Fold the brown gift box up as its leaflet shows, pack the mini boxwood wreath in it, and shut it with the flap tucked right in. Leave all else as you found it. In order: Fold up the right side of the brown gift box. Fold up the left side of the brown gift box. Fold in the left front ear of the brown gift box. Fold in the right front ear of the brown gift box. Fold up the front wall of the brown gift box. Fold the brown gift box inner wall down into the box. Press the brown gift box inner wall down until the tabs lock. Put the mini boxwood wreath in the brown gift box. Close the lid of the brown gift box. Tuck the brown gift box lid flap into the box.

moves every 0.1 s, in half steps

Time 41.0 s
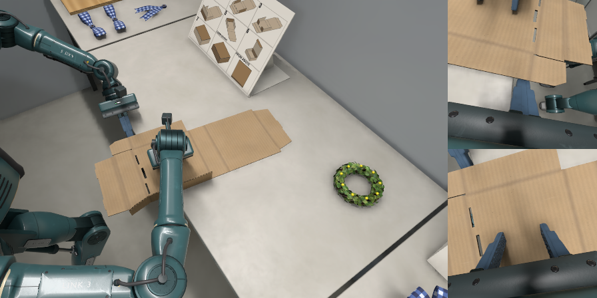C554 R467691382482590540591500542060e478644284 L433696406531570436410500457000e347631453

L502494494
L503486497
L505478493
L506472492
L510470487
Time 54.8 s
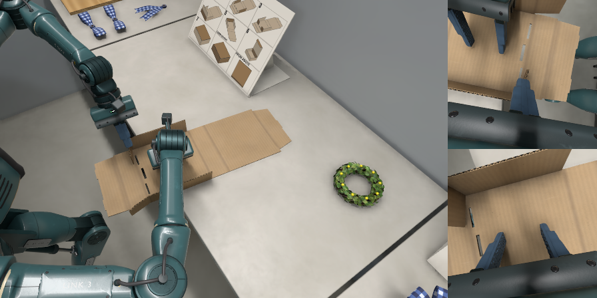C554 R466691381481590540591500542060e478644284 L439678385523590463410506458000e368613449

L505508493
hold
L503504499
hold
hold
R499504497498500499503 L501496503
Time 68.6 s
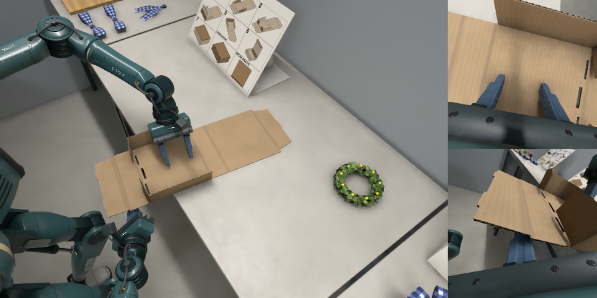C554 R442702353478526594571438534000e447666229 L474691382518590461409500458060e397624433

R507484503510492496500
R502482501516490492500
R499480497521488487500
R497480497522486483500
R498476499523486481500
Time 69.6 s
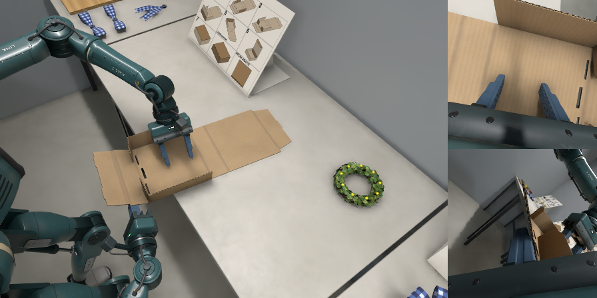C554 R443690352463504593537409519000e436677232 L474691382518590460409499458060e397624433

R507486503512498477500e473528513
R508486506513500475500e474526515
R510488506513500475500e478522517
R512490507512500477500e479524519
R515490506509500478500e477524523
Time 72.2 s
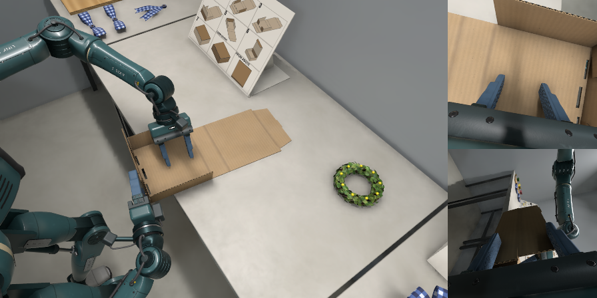C554 R449677355466501594498400500078e424690244 L474691382519590461409500458060e397624433

R508502506493506517500
R510500506489510521500
R511500505486510524500
R511502505485510526500
R510502506485512526497
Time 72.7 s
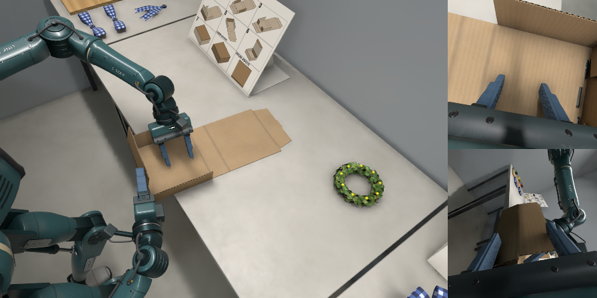C554 R451676357473505596518402510078e426689242 L474691382519590461409500458060e397624433

R510504506485512526507
R510504506485512526500
R510506506483512525500e515490491
R510508506481514525496
R508508506477514523500
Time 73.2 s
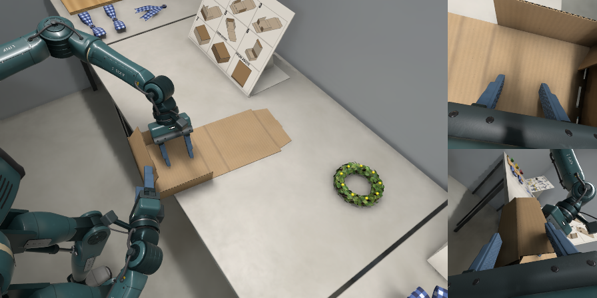C554 R454677358482514597542412520073e430685239 L474691382519590461409500458060e397624433

R508508506478516521495
R508510506478516521500
R507510505476514521496
R507512505476514521500
R505512504476514521496
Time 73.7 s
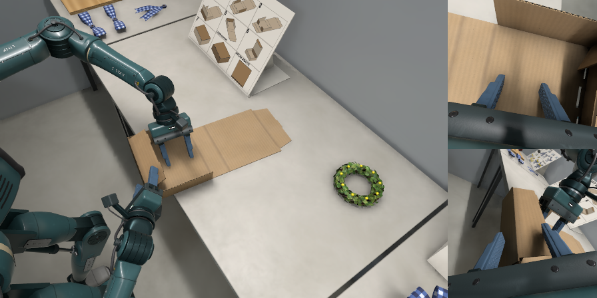C554 R455679360491531595561427529064e435683240 L474691382519590461409500458060e397624433

R506512502477512519500
R506512502478510517496
R505514504478508517500
R503516503478508517500
hold
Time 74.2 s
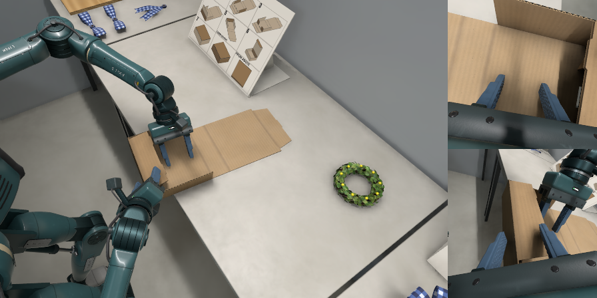C554 R456679360494546589574442534057e439684245 L474691382519590461409500458060e397624432

R504516502491502505500
hold
hold
hold
R504514502504496495506
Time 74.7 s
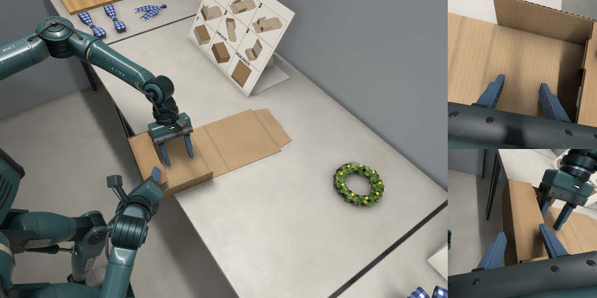C554 R456679360495547588575443535057e439684246 L474691382519590461409500458060e397624433

R502510501515492485513
R501504498519490480500
R497496497522488479510
R494496498522486479500
R494496498522486479500
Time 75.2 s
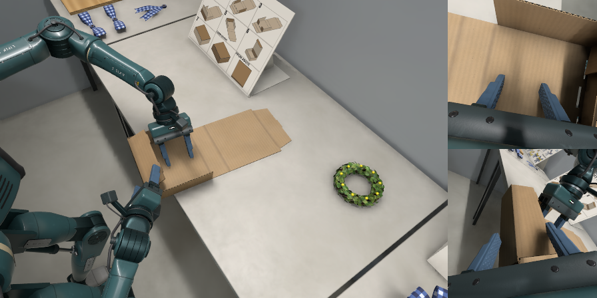C554 R455679360493531595559425529078e435682239 L474691382519590461409500458060e397624433

R493494495524484479500e488494482
R490494494524482479500
R486496492521480481500
R480502490520480482500
R472502489520480484500
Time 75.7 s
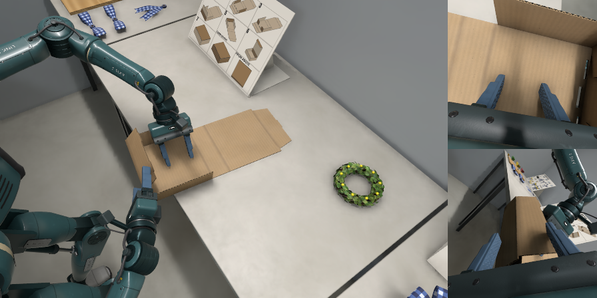C554 R451677357480512597539410519078e431683236 L474691382519590461409500458060e397624433

R466502488518480484500
R461502490517480481500
R457504495514482482500
R455504503511486483500
R457504510511490485500
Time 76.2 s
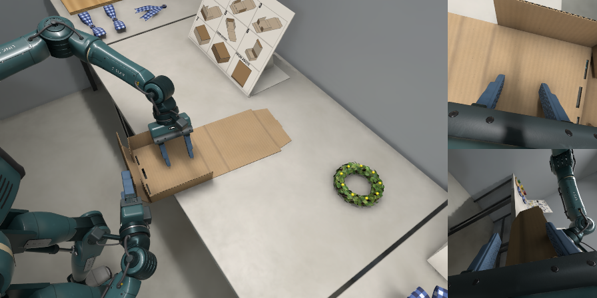C554 R440678355465503594521403511078e424687238 L474691382519590461409500458060e397624433

R469504513506492490500
R481502514502494494500
hold
hold
hold
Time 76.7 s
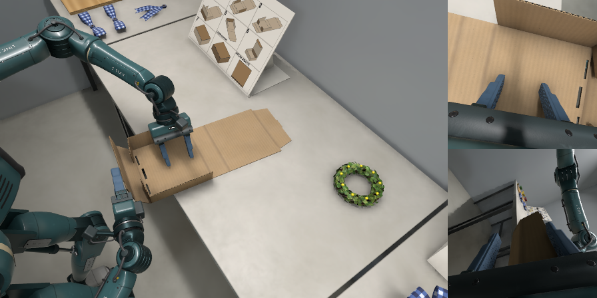C554 R435678358461502592515402508078e423688240 L474691382519590461409500458060e397624433

L491504505505496504505
L489492511505490509506
L490476513508484512500
L493462512510480513505
R500500500 L491464511509476515500
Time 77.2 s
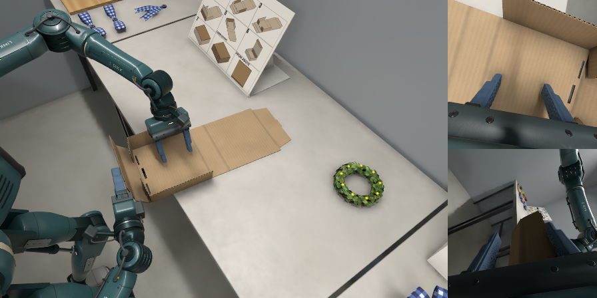C554 R435678358461502592515402508078e423688240 L472686384516593468415496448071e397618432

L489472511507472514504
L491476507507470514500e504462491
L493478506507468514505
L493480506507468514500
L492484508505466513504
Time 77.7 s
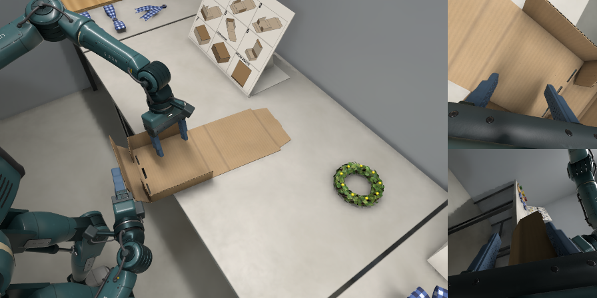C554 R435678358461502592516402508078e423688240 L469679386511597478435490425080e398609430

L492486508506466511500
L492486508506466511504
L493490506506466511500
L492494508507466509505
L492498510508468508500
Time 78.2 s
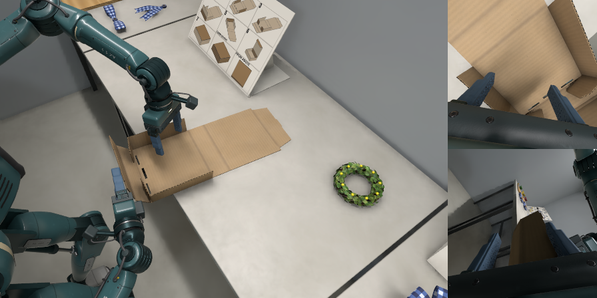C554 R435678358461502592516402508078e423688240 L467676389506599487464490407093e399604428

L491498511506468507504
L488500512508466508500
L488500512508466506504
L490500513508468506500
L489498515508466506503e501480487
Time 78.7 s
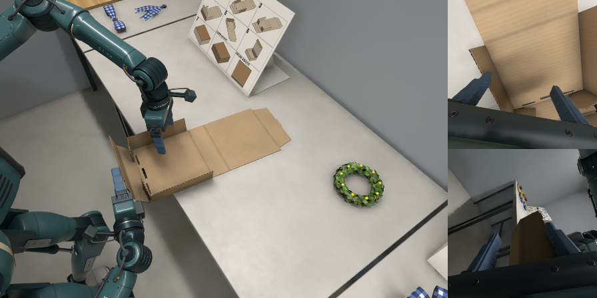C554 R435678358461502592515402508078e423688240 L464676392503600495495496400101e399600426

L490498513508466506500
L489500511508466506500
L490502509508464506500
L491508505507464503500
L495524502508466501500
